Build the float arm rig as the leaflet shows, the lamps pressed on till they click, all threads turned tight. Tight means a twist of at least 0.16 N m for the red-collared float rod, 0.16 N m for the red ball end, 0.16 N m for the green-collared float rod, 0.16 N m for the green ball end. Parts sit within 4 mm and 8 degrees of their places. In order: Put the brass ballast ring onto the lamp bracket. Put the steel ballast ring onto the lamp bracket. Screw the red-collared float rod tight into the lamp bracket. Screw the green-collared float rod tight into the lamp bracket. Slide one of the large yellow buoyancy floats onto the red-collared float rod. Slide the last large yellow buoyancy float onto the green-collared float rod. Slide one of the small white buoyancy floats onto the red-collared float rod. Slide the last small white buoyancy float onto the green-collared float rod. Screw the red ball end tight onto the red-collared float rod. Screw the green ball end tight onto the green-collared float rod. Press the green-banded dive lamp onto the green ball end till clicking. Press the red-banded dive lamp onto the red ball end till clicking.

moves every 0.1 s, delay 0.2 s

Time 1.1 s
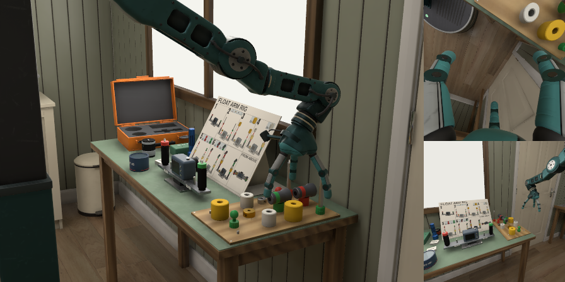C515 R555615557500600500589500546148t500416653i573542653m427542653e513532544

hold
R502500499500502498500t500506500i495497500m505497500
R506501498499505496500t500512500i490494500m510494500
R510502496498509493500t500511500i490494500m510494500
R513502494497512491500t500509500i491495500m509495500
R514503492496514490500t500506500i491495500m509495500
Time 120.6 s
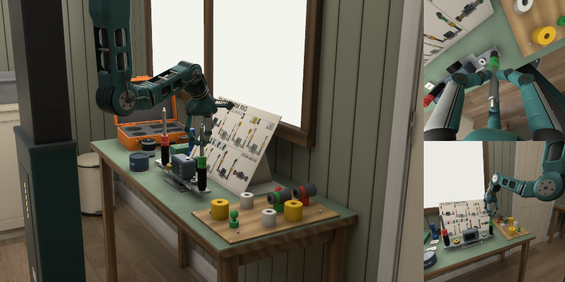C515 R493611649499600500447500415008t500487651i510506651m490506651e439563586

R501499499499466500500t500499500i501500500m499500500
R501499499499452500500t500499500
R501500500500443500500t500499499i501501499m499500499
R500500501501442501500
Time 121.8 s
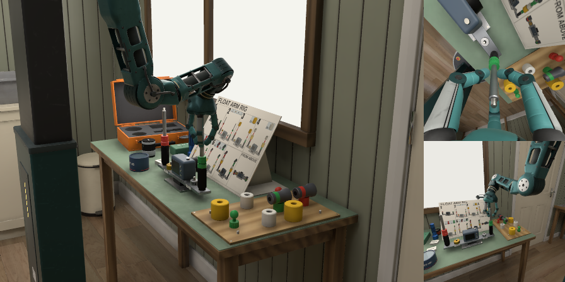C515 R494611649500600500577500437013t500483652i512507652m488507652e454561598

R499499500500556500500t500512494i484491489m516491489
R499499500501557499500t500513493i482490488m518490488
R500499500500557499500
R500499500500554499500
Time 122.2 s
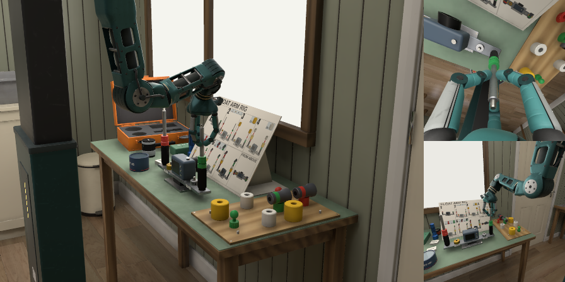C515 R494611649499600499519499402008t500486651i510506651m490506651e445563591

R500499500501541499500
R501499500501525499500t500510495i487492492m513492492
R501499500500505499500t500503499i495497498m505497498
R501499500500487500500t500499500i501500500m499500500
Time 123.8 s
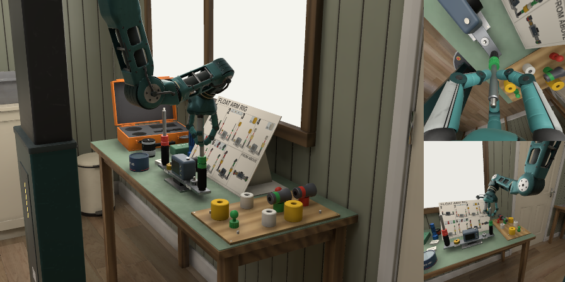C515 R494611649500600500577500437009t500486650i510506650m490506650e454562598

R500500500500556500500i482490488
R500500500500557499500
R500499500500557499500
R500499500500554500500
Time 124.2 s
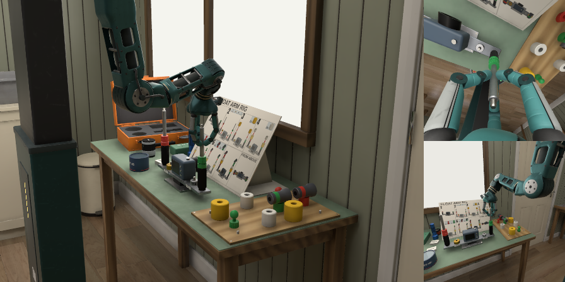C515 R494611649499600499529500404008t500486650i510506651m490506650e447563592

R501499500501541500500
R501499500501525499500t500509496i486492492m513493492
R501499500500505499500t500503499i495497498m505497498
R501499500500487500500t500499500i501500500m499500500
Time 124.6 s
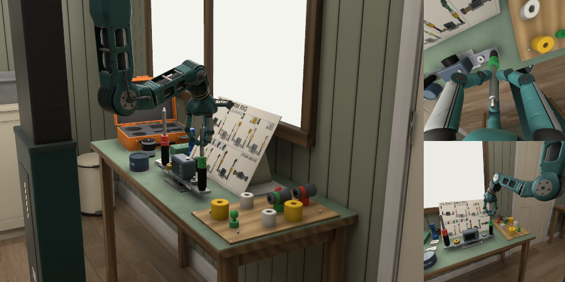C515 R493611649499600500453500412008t500486650i510506651m490506650e439563586

R501500500500467500500
R501500500500452500500
R500500500500444500500
R500500500500442501500
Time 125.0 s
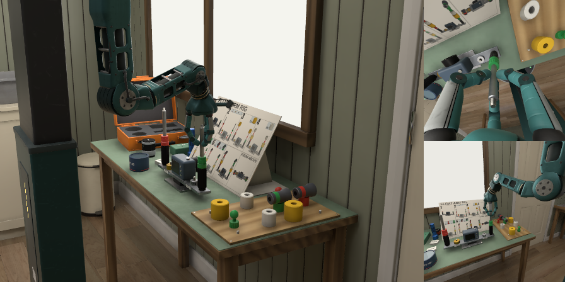C515 R493611649500600500479500402012t500484651i512507651m488507651e442563589

R500500500500442501500
R500500501500445501500t500497501i502501501m500500501
R500500501500459501500t500500501i498499499m502499499
R500499500500476500500t500507497i489494494m510494494
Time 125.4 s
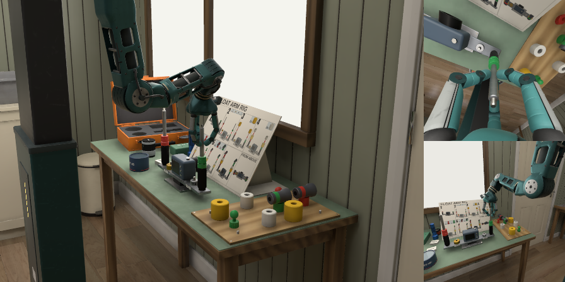C515 R494611648500600500558500419012t500484651i512507651m489506651e453562596

R500500500500495500500t500514493i482489488m517490488
R499500500500513500500t500511494i484491490m515491490
R499499500500533500500t500507497i488493494m511494494
R500499500500549500500t500508496i486492492m513493492
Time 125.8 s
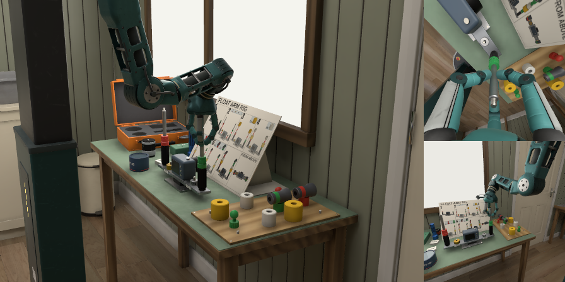C515 R494611649500600500578500437009t500486650i511506650m490506650e454562598

R500499500500556500500t500510495i484491490m515491491
R499499500500557500500t500512494i483490489m517490489
R500499500500557499500
R500499500500554499500
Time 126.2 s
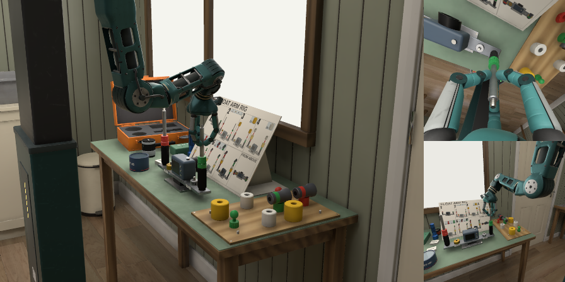C515 R494611648499600499519499402009t500485650i510506651m490506650e445563591

R500499501501541499500
R501499501501526499500
R501499500501513500500t500509495i486492491m514492491
Rt500508496i488493492m512493492
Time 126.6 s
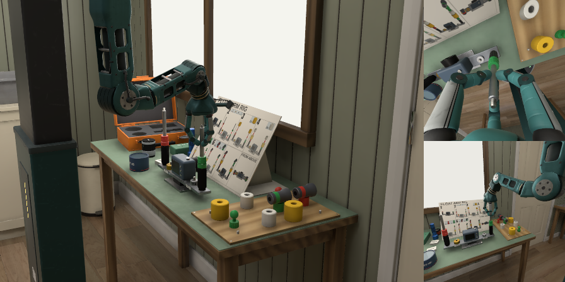C515 R493611649500600500453500412008t500486650i510506651m490506650e439563586

Rt500510495i486492491m514492491
Rt500511494i484491489m516491489
R501499500500498500500t500509496i487492492m513492492
R501499500500492500500t500503499i495497498m505497498
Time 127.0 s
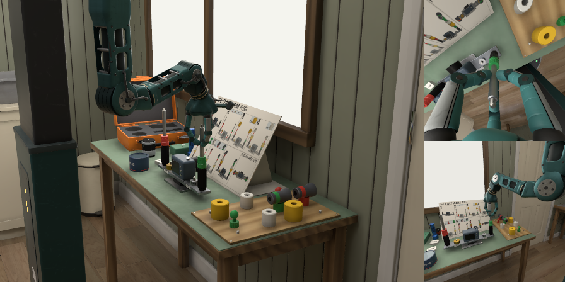C515 R493611649500600501447500415009t500486650i510506651m490506650e439563586

R501499500500483500500t500499500i501500500m499500500
R501500500499467500500t500499500i501501500m499501500
R501500500499451500500t500499499
R501500500500444501500
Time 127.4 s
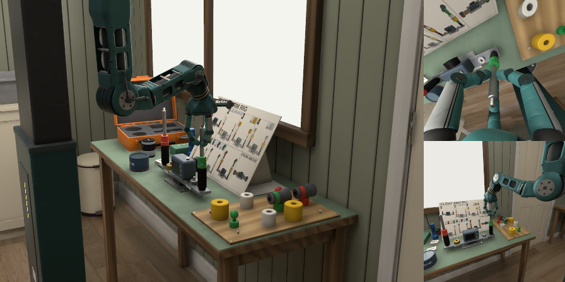C515 R493611649500600500462500408012t500484651i511507651m489506651e439563586

R500500500500442501500
R500500500500442501500m500500499
R500500501500445501500t500496502i500500501m500500501
R500500501500459501500t500499501i498499499m501499500
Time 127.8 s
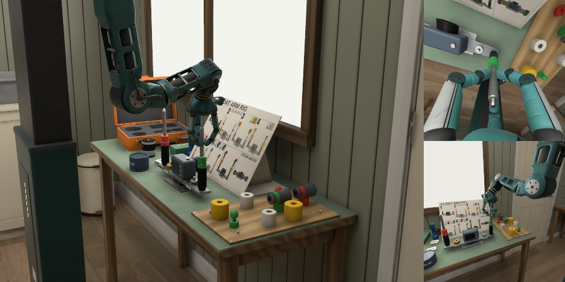C515 R494611648500600499550499413013t500483650i512507651m488507651e450562594

R499500500500476501500t500506498i490494495m509495496
R499499500500495500500t500514494i483490489m517490489
R499499500500512500500t500513494i481489488m518490488
R499499500500533500500
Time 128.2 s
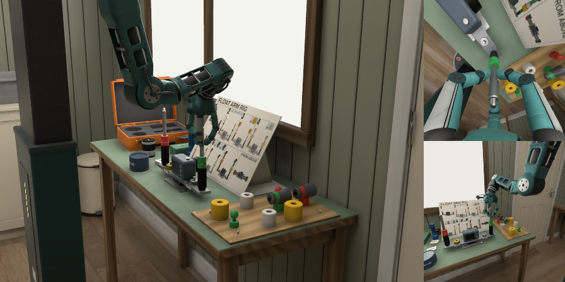C515 R494611649500600500579500439009t500485650i511506651m490506651e455561599

R499499500500549500500
R499499500500557500500
R499499500500557500500
R500499500500557499500
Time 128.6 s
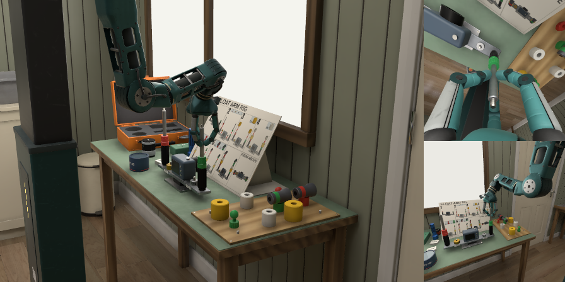C515 R494611648499600499539499408008t500485650i510506651m490506650e450562594

R500499500501555499500
R500499501501542499500
R501499501501525499500t500508496i487493492m513493492
R501499501500505499500t500503499i495497498m505497498
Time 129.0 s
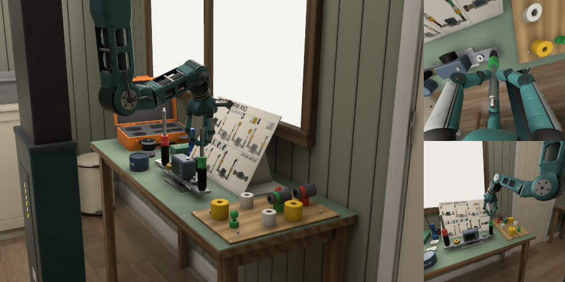C515 R493611649499600500457499410008t500485650i510506651m490506650e440563587

R501499500500488499500t500499500i501500500m499500500
R501499500500467500500t500499500
R501500500500451500500t500499499i501500499m499500499
R501500500500444500500
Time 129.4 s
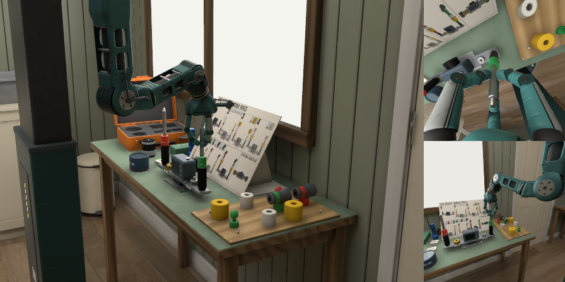C515 R493611648500600500470500405012t500484651i511507651m489506651e440563587

R500500500500443501500
R500500501500443501500
R500500501500445500500t500498503i503502502m499501502
R500500501500458500500t500500502m500500502
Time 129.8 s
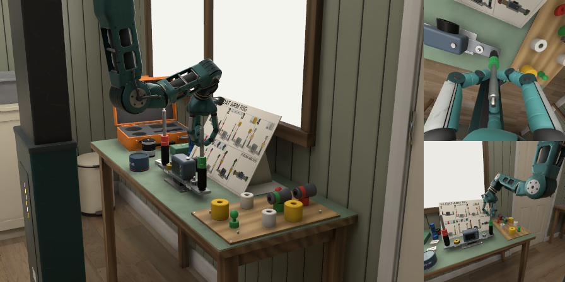C515 R493611649500600500549500413013t500483650i512507651m489507650e450563594

R500499500500475501500t500501502m501499502
R500499500500496501500t500504500
R500500499500513500500t500504500
R500501499499533500500t500502499i495497498m505497497
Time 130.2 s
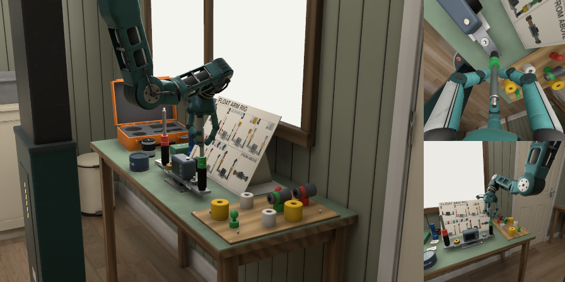C515 R494611649500600500579500439015t500484652i515509653m488507653e455561598

R500500499499548500500t500507496i487493493m513493492
R500500500500556500500t500511493i483490490m516491489
R500500500501557499500t500513493m516491490
R500499500500557499500t500514493i484490490m517490489
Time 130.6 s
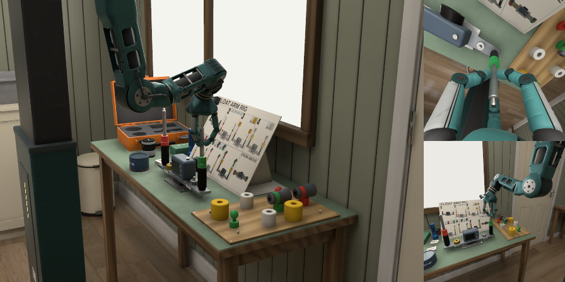C515 R493611648499600499528499404009t500486651i511506651m491505651e447563592

R501499500500554499500t500515492i483490489m518489488
R502499500501541499500m517489488
R502498500501525499500t500511494i487492492m513492491
R502498500500505500500t500504499i496497498m505497498
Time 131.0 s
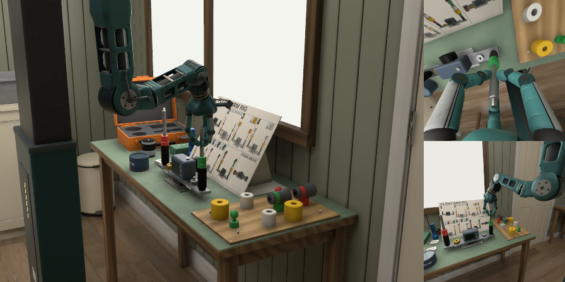C515 R493611649499600500457500410008t500486651i511506651m491505651e440563587

R502499500500487500500t500499500i501500500m499500500
R502499499500467500500t500499500i501501500
R501500499500451500500t500498499i502501499m499501499
R501500500500444500500t500498499i502501500m499501499
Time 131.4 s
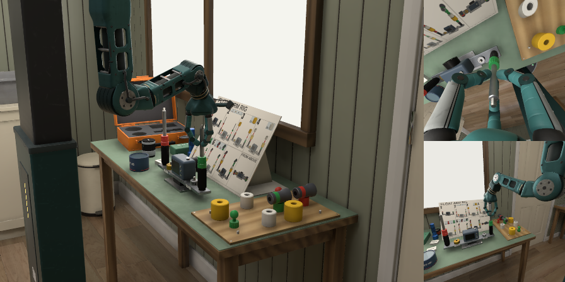C515 R493611649500600500470500405012t500484652i512507651m489506652e441563587

R500500501500441500500
R500500501500442501500t500499500
R500499501500445501500t500500501i500500501m500500501
R500499500500458501500t500502501i498499501m501499501
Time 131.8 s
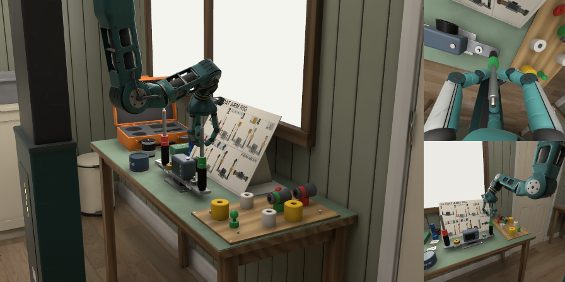C515 R494611648501600499549499413015t500482651i514508651m488507651e450563594

R499499500500475501500
R499500500500495501500t500504501i497498501
R500500500500513501500t500504500i498499500
R500500500500533500500t500502499i496498498m505497498
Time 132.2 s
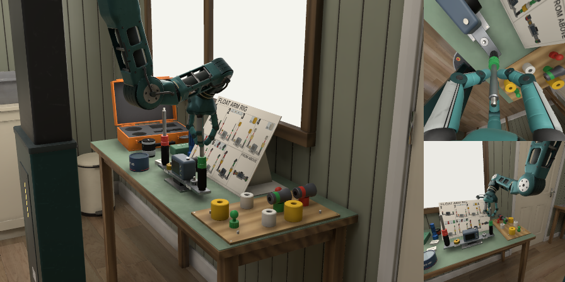C515 R494611649500600500579500439013t500484652i512507653m488507652e455561598

R500500499500548500500t500508495i488493492m513493492
R499500499500555500500t500514492i481489487m520489487
R499500500500557500500t500515491i481489487m520489486
R500499500500557500500
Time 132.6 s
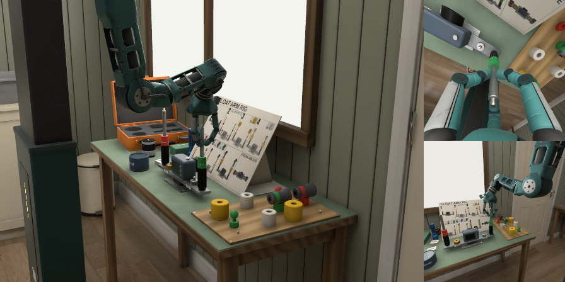C515 R494611648499600499529500404009t500485652i510506651m490506651e447563592

R500499500500555499500m519489488
R500499501501542499500
R501498501501526499500
R501498500501512499500t500512494i485491491m516491490
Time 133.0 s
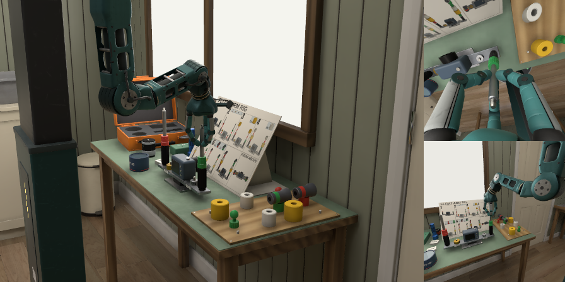C515 R493611649499600500456500410008t500486651i510506651m490506651e440563587

R501499501500504499500t500510495i489493493m513492492
Rt500511494i487492491m515491490
Rt500513493i484490489m517490488
R501499500500498500500t500511495i487492492m514491491
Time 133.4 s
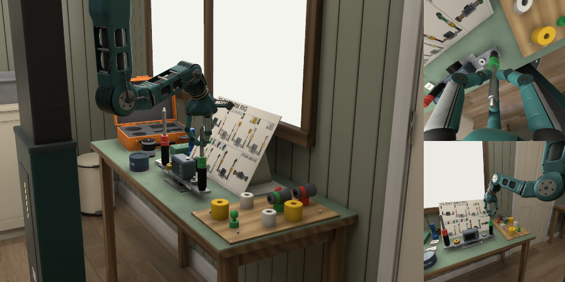C515 R493611649500600500446500416009t500486651i510506651m490506652e439563586

R501499500500492500500t500504499i496497498m505497498
R501499500500483500500t500499500i501500500m499500500
R501499500500466500500t500499500i501501500m499501500
R501500500499451501500t500498499i502501499m499501499
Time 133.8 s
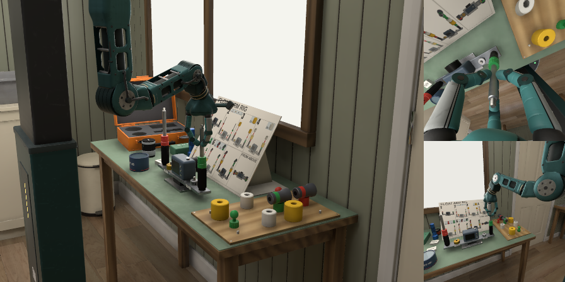C515 R493611649500600500453500412010t500485652i511506652m490506652e439563586

R501500500500444501500
R500500500500443501500
R500500500500443500500
R500500501500445500500t500500501i501500501m500500501
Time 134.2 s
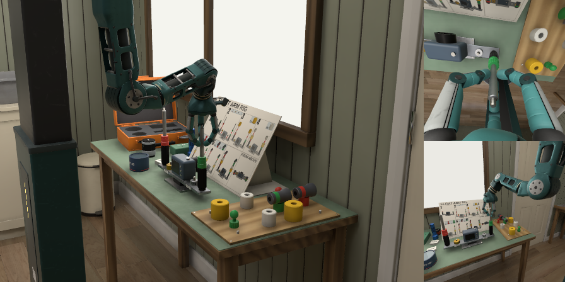C515 R494611648500600499530499405014t500483651i513507651m488507651e447563592

R500499501500459501500t500502501i499499501m501499501
R500499500500475501500i498499501
R500500500500495501500t500504501
R500500500500513500500t500505498i493496497m508496496
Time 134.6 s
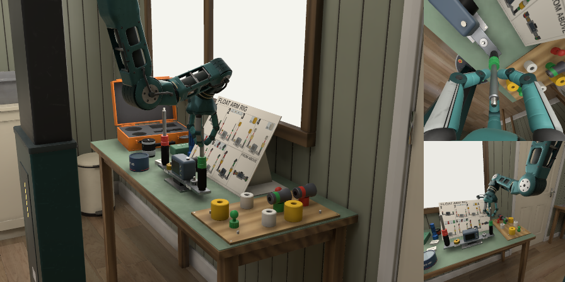C515 R494611649500600500579500439013t500484652i513507652m488507652e455561599

R500500499500533500500t500519489i477486483m525486482
R500501499500549500500t500529479i465480468m536479466
R500500500500556500500t500526482i468482472m533481471
R500499500500557500500t500525483i470483474m531482473
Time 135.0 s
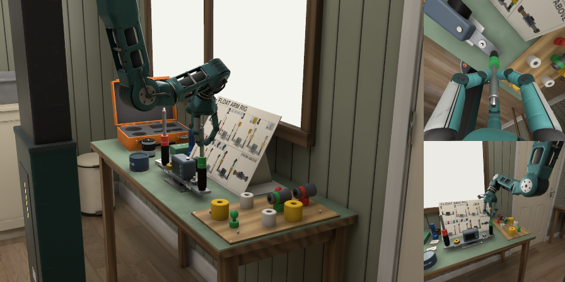C515 R494611649499600499548500412007t500487651i510506651m491505651e450563594

R500499500500557499500t500526482i468482471m533481470
R500499500500554499500t500527481i467481470m534480469
R501498500501541499500t500528480i466480468m535480467
R501498500501525499500t500522486i472484478m528484477
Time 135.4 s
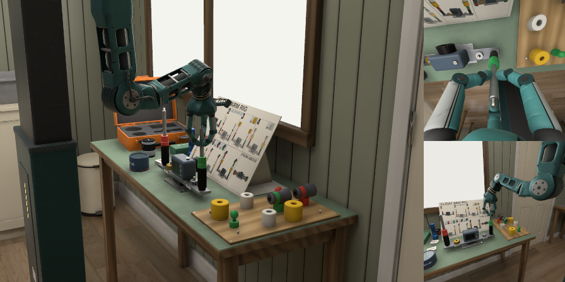C515 R493611649499600499469499405007t500487651i510506651m491505651e441563588

R501498500501505499500t500508496i490494494m511494494
R501498500500487500500t500499500i501500500m499500500
R501499499499467500500t500499500
R501500500499451500500t500499500i501501500m499501500
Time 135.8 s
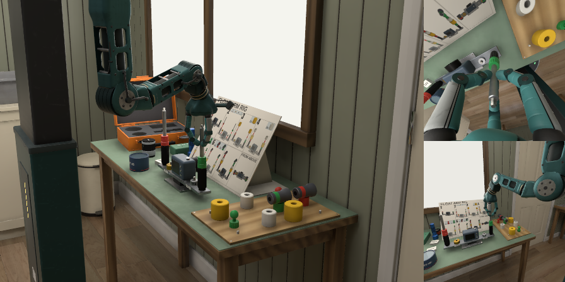C515 R493611649500600500457500410010t500485651i511506651m490506652e440563587

R500500500500443501500m500500499
R500500500500442501500t500500499
R500500500500442501500
R500499500501446501500t500498501i500500501m501500501
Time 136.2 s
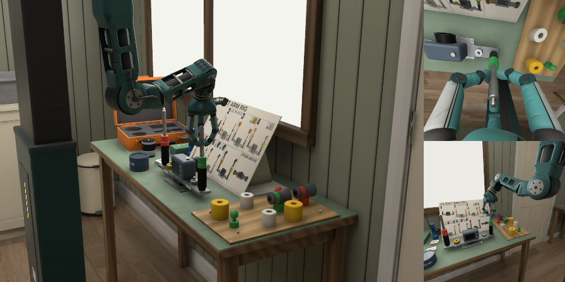C515 R494611648500600499531499405013t500484652i512507651m488507651e447563592

R500499501501459501500t500505499i493496497m506496497
R500500501500476501500t500519490i476486483m523487483
R500500500499495500500t500531479i463479465m536479465
R499499500500513500500t500532476i461478460m538478460
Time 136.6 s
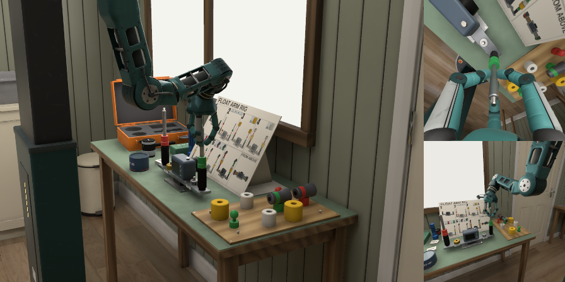C515 R494611649500600500579500439009t500486651i511506651m490506651e455561598

R499499500500533500500m537479462
R500499500500548500500
R499499500500556500500i463479462
R500499500500558499500
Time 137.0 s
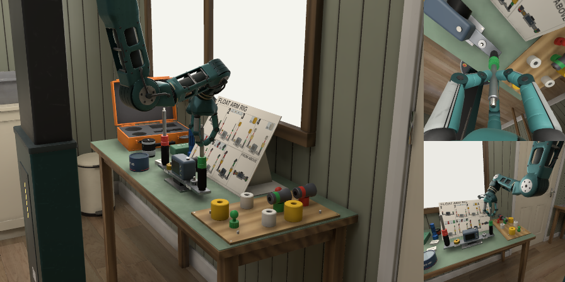C515 R494611648499600499548500413007t500487650i510506650m491505650e450562594

R500499500500558499500
R501498500501555499500
R503498501501542499500m534481465
R505498502501526499500t500526483i469482473m525486476
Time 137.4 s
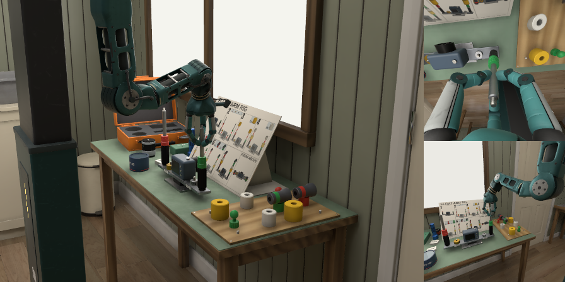C515 R492611648499600499470499405005t500485651i510506650m495503648e440563587

R506498502500507499500t500510495i488493493m508495494
R507498501500489499500t500500499i500500501m498501501
R507499501500468499500t500499500i501500500m497502501
R506500501500452499500
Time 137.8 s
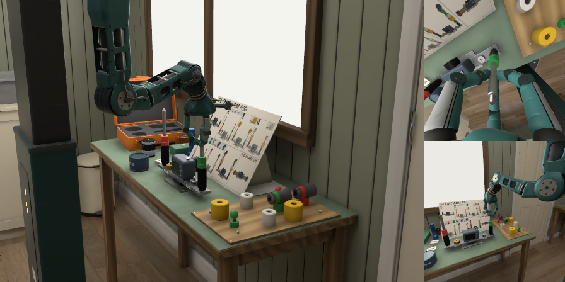C515 R492611648499600500457500410007t500483651i511506651m495503649e439563586

R504500501500443500500t500501500
R502500501500441500500m503498498
R501500501500441500500
R500500501500444501500t500498501i501501501m499501501
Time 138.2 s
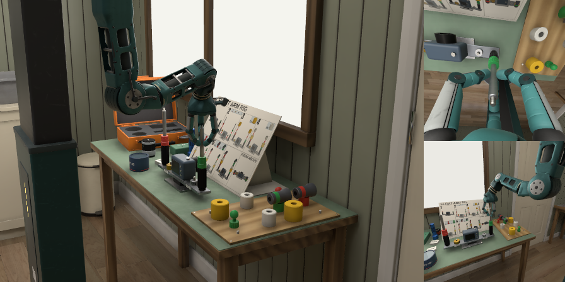C515 R494611648500600499529499404012t500483651i512507651m490506651e447563592

R500499501500457501500t500512495i484491491m515492491
R500499501500474501500t500525485i469482474m530483475
R500499501500493501500t500533476i461477459m538478460
R499499501500510501500t500531477i462478460m537479461
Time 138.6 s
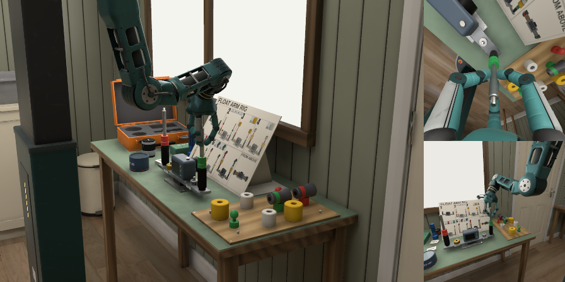C515 R494611648500600499579499438008t500485650i510506651m492505650e455561598

R499499501501528500500
R500499501501541500500t500530478i462478461m536479462
R500498502500548500500m535480463
R500499502500550500500i463479462
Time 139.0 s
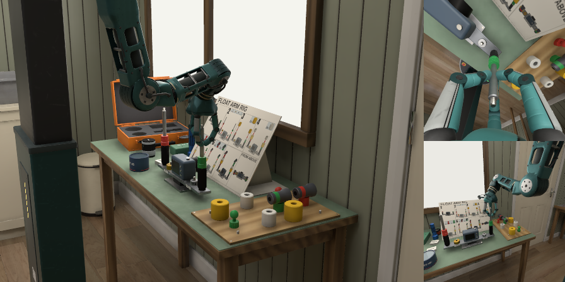C515 R494611648500600499553500415006t500485650i510506650m493504649e451562595

R501499504501551499500t500532477m533481465
R503498505501548498500m530483468
R506498506501538498500i464479463m527484471
R509498505501525498500
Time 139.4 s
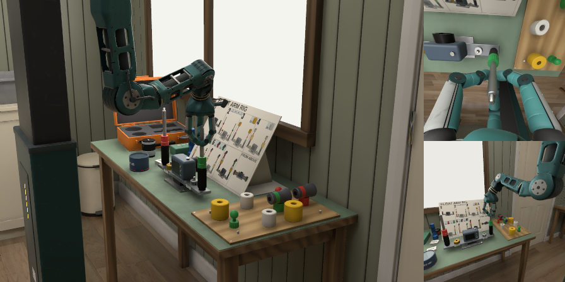C515 R491611647498600499486499401001t500484650i508505649m499500647e441563588

R510498504501512499500
R511498503501504498500m528484468
R511498502501502498500
hold
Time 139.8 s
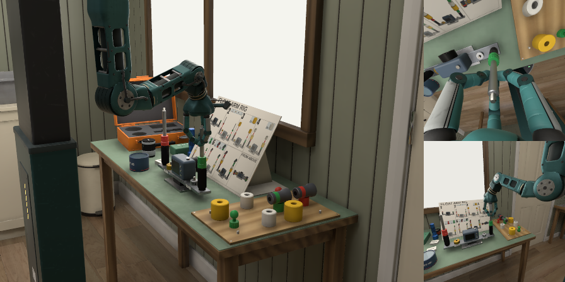C515 R491611648498600500465499406000t500486649i509505649m500500646e440563587

hold
R511498502501511498500
R511498502501520498500t500524485i471483474m522487477
Rt500508496i488493493m509495493
